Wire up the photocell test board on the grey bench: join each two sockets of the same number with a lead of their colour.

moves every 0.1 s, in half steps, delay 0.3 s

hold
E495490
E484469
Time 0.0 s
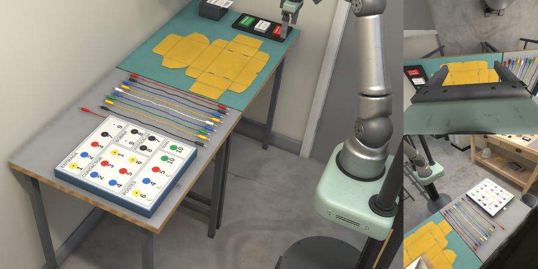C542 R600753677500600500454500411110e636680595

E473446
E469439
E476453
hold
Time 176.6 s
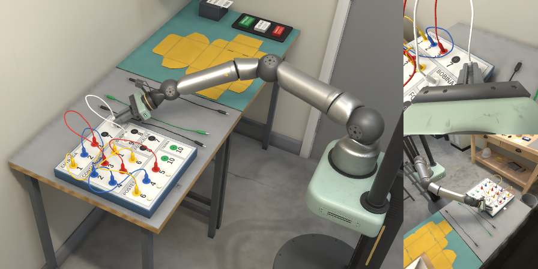C542 R440810603415547478475500597011e577758619

hold
R502510499501500496500
R500500500499500498500
R498496501500500500500
hold
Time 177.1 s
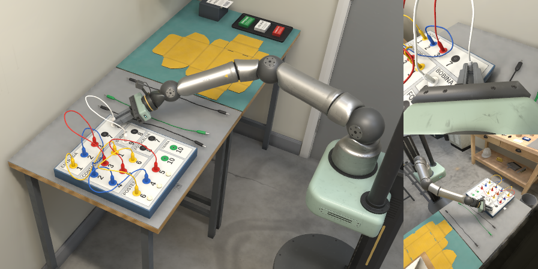C542 R440810603414546478475500597011e577759620

hold
R498496501500500500510
R498496501500500500509
hold
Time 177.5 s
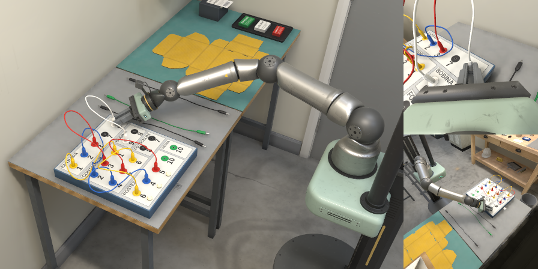C542 R440810603415547478475500597011e577759620

hold
R506498500
R514494504
R528482507
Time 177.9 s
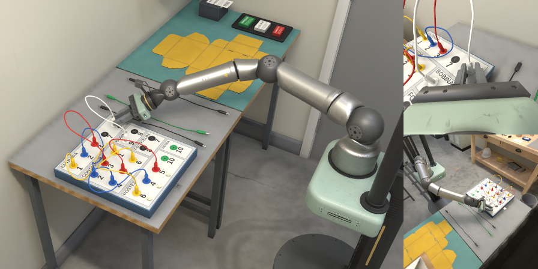C542 R439810603415547478475500597020e577758619

R544472512500502500500
R558456516501502496500
R564440520503504490500
R571436522503508484500
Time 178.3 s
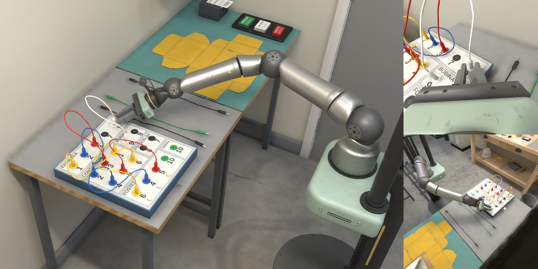C542 R444807604414547478475500597020e580755622

R581446527504512475500
R591468536506516464500
R602492543506522451500
R610508549504526444500
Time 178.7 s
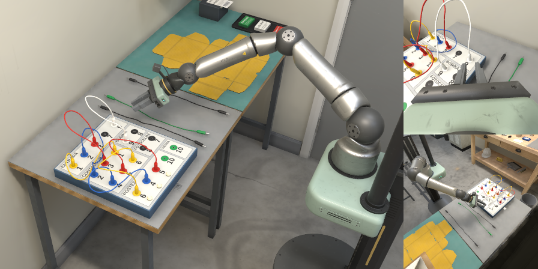C542 R459795608418555483480500598020e590733624

R614514549503528442500
R619514550501528441500
R619512545496528440500
R619510545494528439500
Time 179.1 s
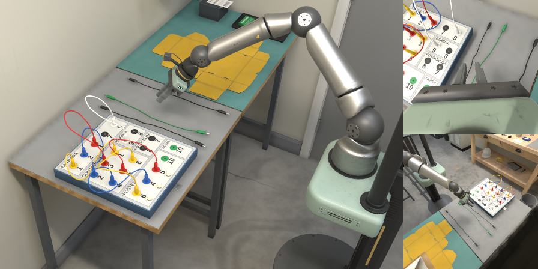C542 R482793618441581498497501600020e598709616

R621508545490528440500e504508511
R618506541486528441500
R621508543483528440500
R606512531483524446500
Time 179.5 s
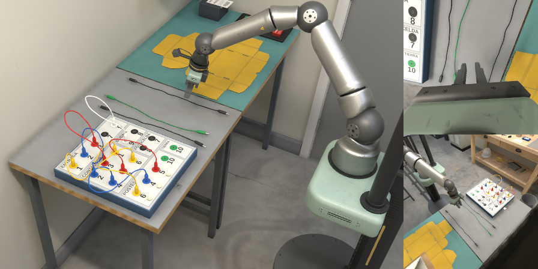C542 R508796628481598503519500598020e601702611

R588524520485520457500e497540533
R561530511488514470500e499540534
R532528501492508484500e497528522
R512518498497504492500
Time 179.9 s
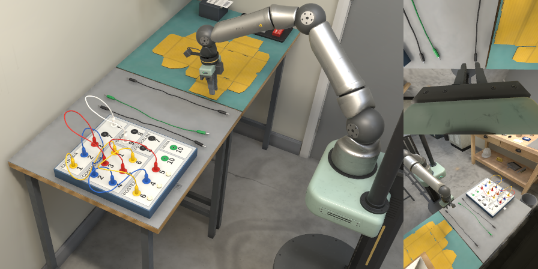C542 R533798636520597491538500592020e601706615

R504510499
hold
hold
R500500500
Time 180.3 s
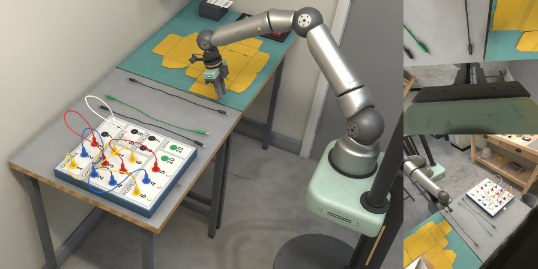C542 R539803636530594485544500590020e601712620

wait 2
R500510500495500493500
R500520500492500484500
R498534501486500471500
R498544501482500462500
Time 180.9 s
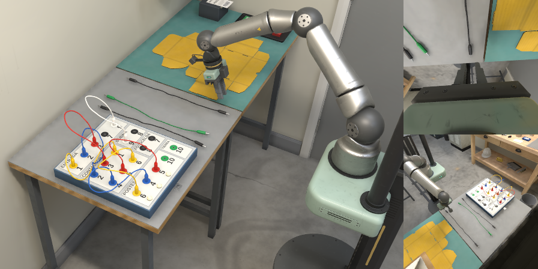C542 R539803636531594485544500590020e601712620

R500550500482500462500
R501546497484500467500
R507542495490500478500
R509538495496500489500
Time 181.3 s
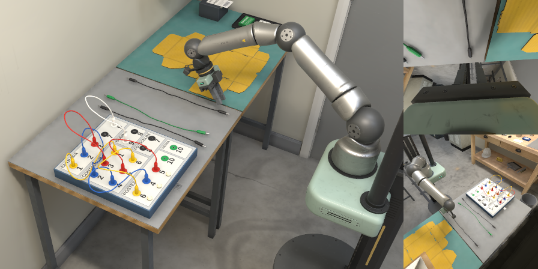C542 R539812637551582475544500590020e590727622

R509526497499500496500
R506518498
R504508499
R502502499500500500480
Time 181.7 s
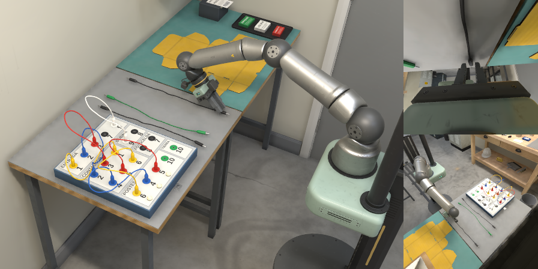C542 R540820636562572470544500590020e581743621

R500500500
hold
hold
hold
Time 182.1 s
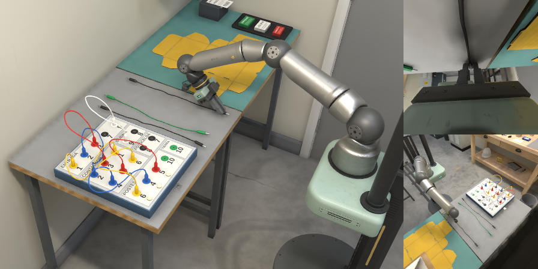C542 R541822635562572469544500590011e581744621

hold
R501490496
R502476489
R505454473501500502500
R508440457501500504500
R512436438505502509500
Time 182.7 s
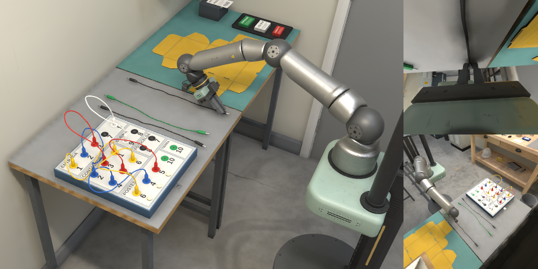C542 R541821635562572469544500590011e581743621

R514440425507502514500
R518442413508502518500
R520442404508502518500e561406481
R518440400509502520500e566420483
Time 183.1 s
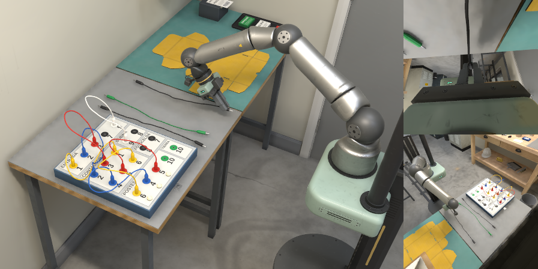C542 R543808624559576472544500590011e587728620

R519440402509502520500e566428481
R518440400509502520500e563430474
R519440402509502520500e559436469
R519440402509502520500e558446473
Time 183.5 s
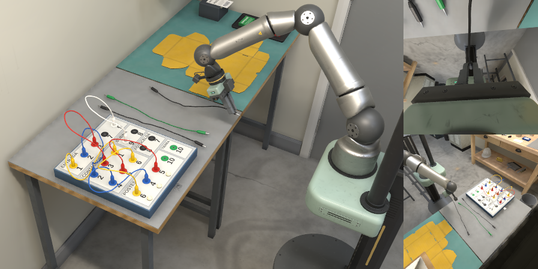C542 R547795603546586477545499589011e600707615

R519440402509502520500e556458478
R518442405509502520500e549472489
R517442407509502520500e540484499
R516444412507500519500e533482491
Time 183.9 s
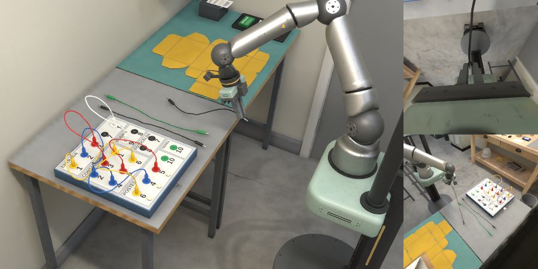C542 R552782581532593484546499589011e613693609

R513448417507500519500e524482483
R500458432508502516500e509488484
R479468452508502516500e497486478
R443488482508502518500e478490474
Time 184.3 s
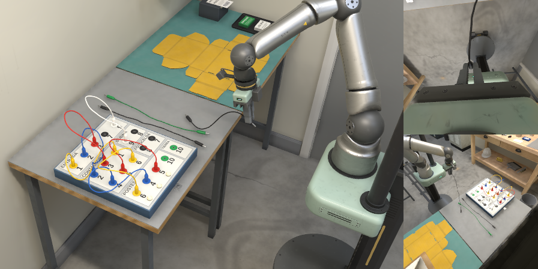C542 R556770561517598491547500588011e622687606

R412506509512502521500e459498478
R390516530512502521500
R382518537512502523500
R380520538512502523500
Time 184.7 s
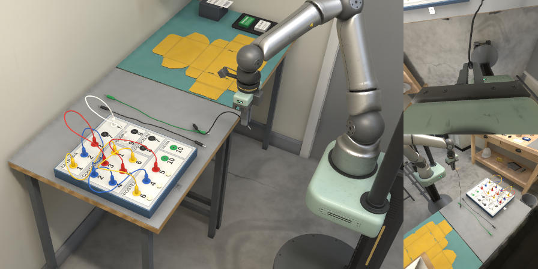C542 R548765554504600498548500588011e622684601

R380520538512504523500
R378520538514504523500
R378520538514502523500
R380520539515502524500
